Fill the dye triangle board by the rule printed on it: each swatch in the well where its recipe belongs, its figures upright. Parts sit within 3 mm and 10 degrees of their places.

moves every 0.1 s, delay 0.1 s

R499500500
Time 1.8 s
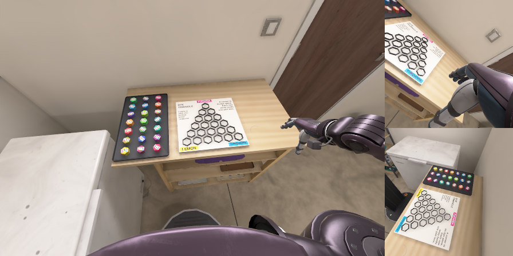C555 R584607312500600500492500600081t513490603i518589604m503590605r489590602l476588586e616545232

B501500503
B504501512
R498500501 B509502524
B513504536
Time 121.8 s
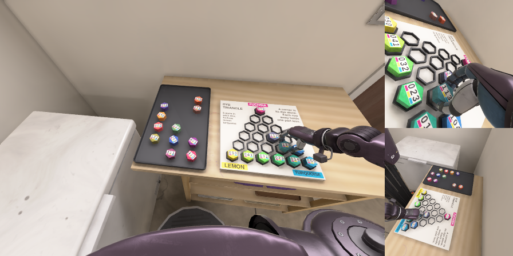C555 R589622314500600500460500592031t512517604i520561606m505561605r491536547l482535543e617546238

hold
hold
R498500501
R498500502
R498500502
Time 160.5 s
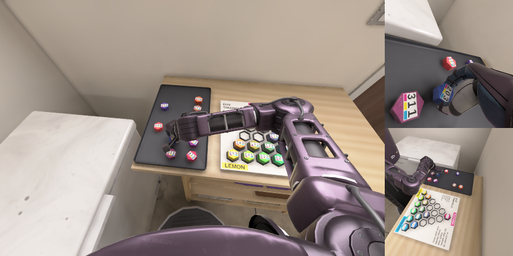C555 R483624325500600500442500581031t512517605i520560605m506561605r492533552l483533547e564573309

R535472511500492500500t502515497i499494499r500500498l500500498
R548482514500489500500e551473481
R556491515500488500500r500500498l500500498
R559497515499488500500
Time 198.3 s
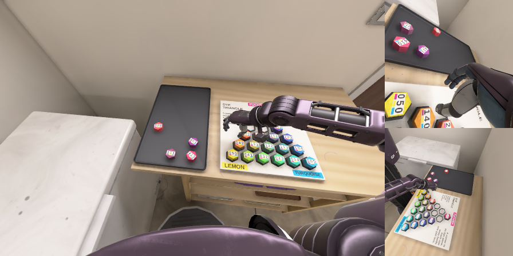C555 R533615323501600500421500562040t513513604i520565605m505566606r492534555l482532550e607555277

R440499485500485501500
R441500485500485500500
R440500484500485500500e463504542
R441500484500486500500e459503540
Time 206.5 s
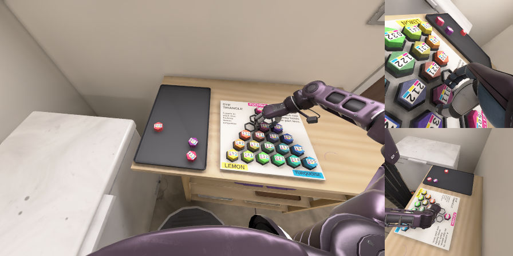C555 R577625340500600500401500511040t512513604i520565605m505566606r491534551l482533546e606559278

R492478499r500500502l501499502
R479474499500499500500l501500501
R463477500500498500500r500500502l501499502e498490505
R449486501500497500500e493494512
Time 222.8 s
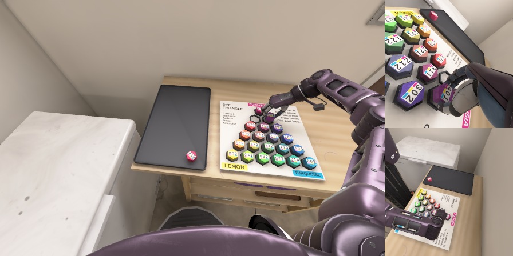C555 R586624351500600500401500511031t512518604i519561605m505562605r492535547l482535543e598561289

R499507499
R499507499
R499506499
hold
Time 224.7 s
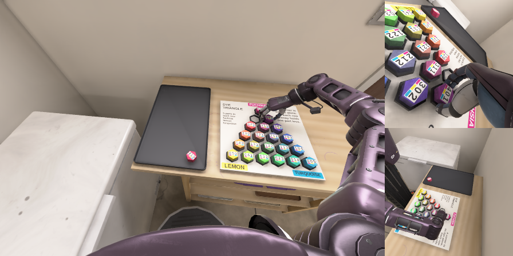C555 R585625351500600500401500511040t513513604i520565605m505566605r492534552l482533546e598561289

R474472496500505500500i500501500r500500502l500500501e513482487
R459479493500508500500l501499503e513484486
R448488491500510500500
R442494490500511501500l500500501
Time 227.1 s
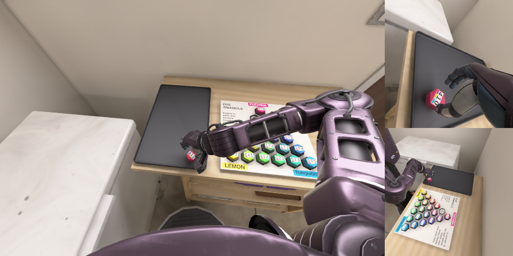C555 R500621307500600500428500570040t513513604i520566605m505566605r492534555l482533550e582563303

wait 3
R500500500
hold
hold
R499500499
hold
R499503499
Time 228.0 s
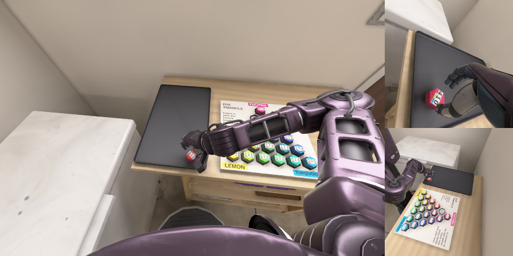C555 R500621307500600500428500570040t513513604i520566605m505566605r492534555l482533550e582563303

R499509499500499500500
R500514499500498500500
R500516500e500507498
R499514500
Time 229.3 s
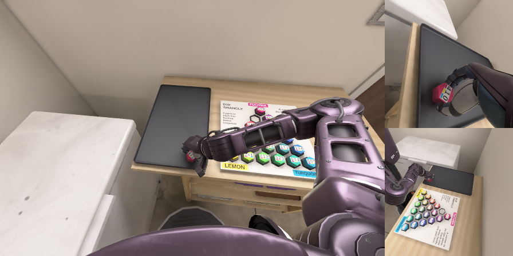C555 R500629307500600500427500568035t513516604i520563605m505564605r492534555l482533550e582568302

R499498499t501513498i499494499m500494499l501500498
R499491499l501500498
R500482501t501512498i499493499m500493499r500500498l501500498
R506473510500498499500i500492499m500493498r500500498
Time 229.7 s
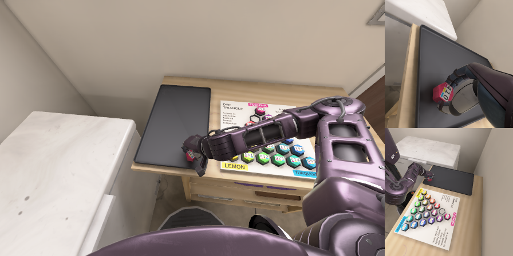C555 R500626307500600500427500568031t513519604i519563605m505563605r492534552l483533548e583566302

R514470520500495499500t500512497m500493498r500500498l500500498
R524476532500491500500r500500498l500500498
R531486540499489500500e526467482
R536494545499488500500t501513497i499494499r499500498l500500498
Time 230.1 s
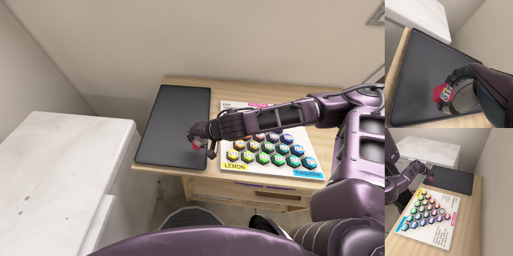C555 R509617319501600500420501560031t512518604i520561605m505562605r492534550l482533545e591553297

R538497545500488500500
R541499542501488500500
R544499539501488500500
R548499535501487500500r500501499l500501499
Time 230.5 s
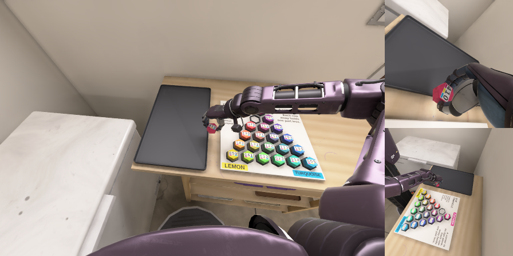C555 R525617336500600500412500547031t512518604i520562605m505562605r491533548l482533544e596546292

R550500530500487500500
R551500524500487500500
R553499521500487500500
R555500517501487500500
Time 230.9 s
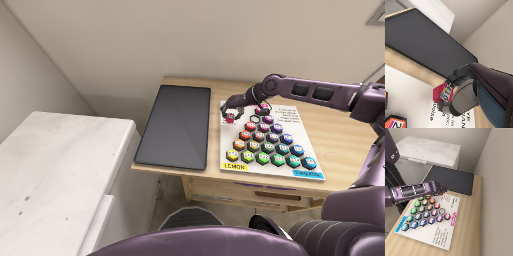C555 R545617347500600500405500531031t512518604i520562605m505562605r492534547l482534543e600552288

R555501514501487500500r500501500l500501499e501508499
R553504511500488499500e496506505
R548507510500489499500
R534513506500492499500
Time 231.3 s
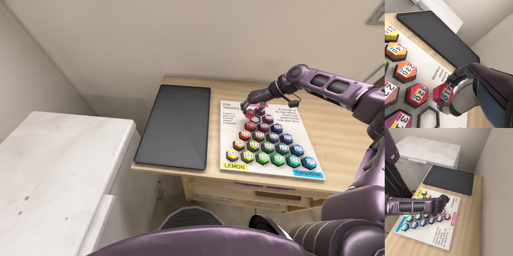C555 R567618352499600500401499516031t512518604i520562605m505562605r492535547l481535543e599556289

R518516502
R506511500501498499500
hold
hold
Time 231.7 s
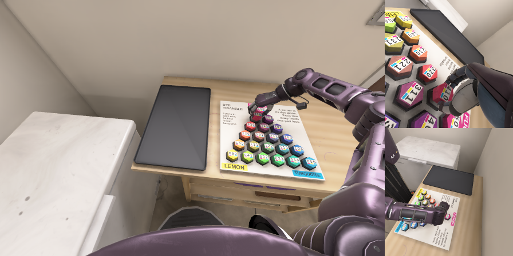C555 R572623353499600501401499511031t512518604i520562605m505562605r492535547l481535543e598559290

R499500499
hold
R499501500
R499504500
R499506500
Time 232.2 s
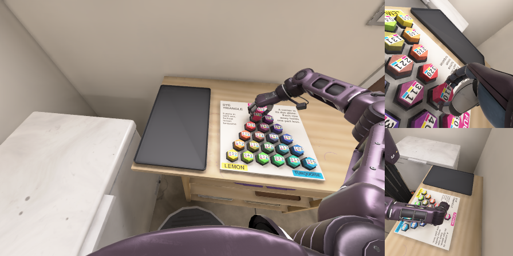C555 R572623353500600501401500511031t512518604i520562605m505562605r492535547l481535543e597559290

R499507500
R499507500
R499507499
R499506499
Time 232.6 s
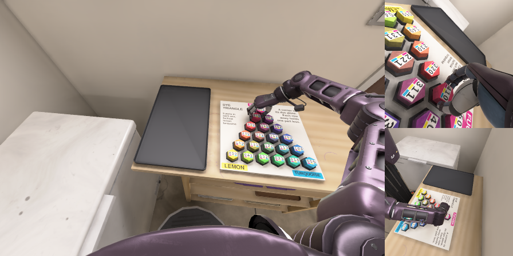C555 R572626353500600501401500511031t513518604i520562605m505562605r492535547l481535543e596561291

hold
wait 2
Rt501507499i500497500m500497500
Rt501500500i500499500m500499500
Rt500498500i500502500m500502500
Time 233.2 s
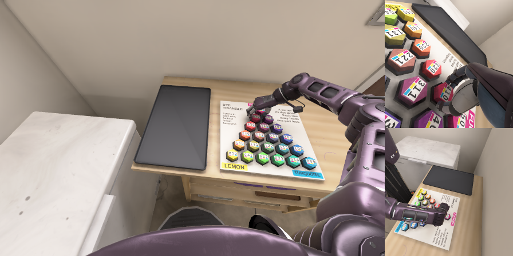C555 R572627353500600501401500511031t513518604i520562605m505562605r492535547l481535543e596561291

Rt500497500i500504500m500504500
hold
R500500499
Rm500503501
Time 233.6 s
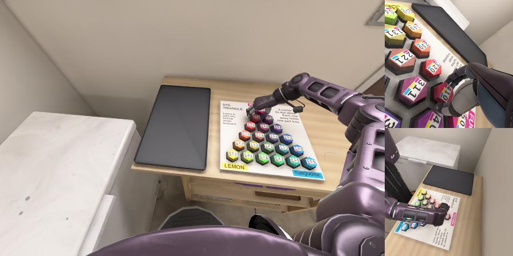C555 R572627353500600501401500511037t513515604i520565605m505563604r492535547l481535543e596561291

Rm500503501
R499495499m500503501
R499486499m500504501
R499471499t500499500m500501500r500500502l500500501
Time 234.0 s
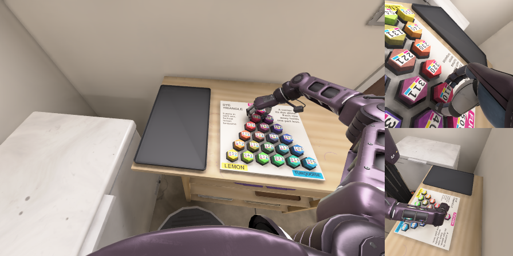C555 R572625353500600501401500511039t513514604i520566605m505567605r492535547l481535543e597560290

R500457499t499499500m500499500l501498504e507478496
R503448498r500499505l500499503
R508444495499500500500t499499500r500499503l501499505
R518451490l500499503
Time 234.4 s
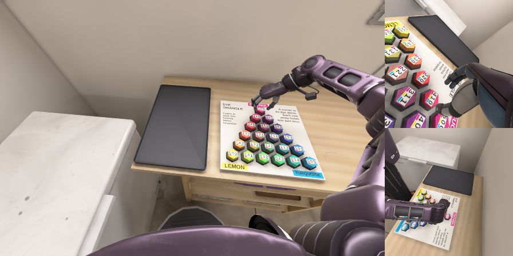C555 R574606352500600501401500511040t513514604i520566605m505566605r492534552l482534546e600551287

R531466484r500500502l501499503
R536482482e511491484
R531493485e507491488
R520497491r500500502l500500501e503492493
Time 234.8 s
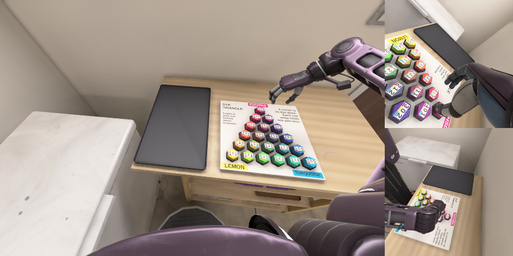C555 R586597347500600500401500511040t513513604i520566605m505566605r492534553l482533549e604547282

R509499495
hold
hold
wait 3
R498499499
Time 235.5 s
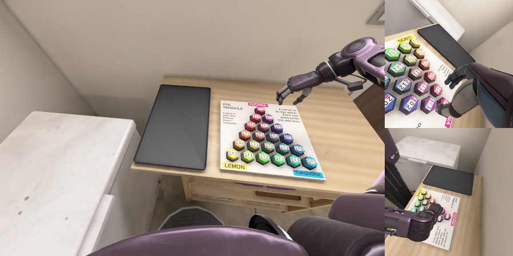C555 R589597346500600500401500511040t513513604i520566605m505566605r492534555l482533550e605546281

hold
hold
hold
hold
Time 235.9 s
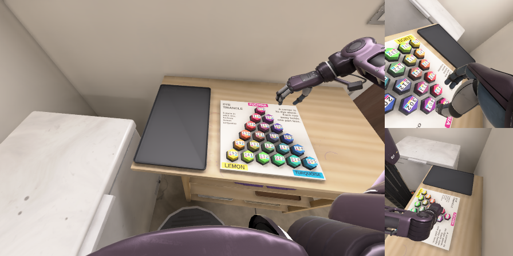C555 R588597346500600500401500511040t513513604i520566605m505566605r492534555l482533550e605546281

hold
hold
hold
hold
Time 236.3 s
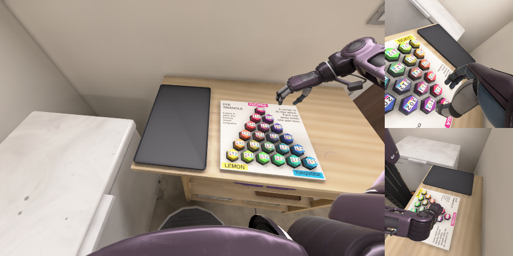C555 R588597346500600500401500511040t513513604i520566605m505566605r492534555l482533550e605546281

done
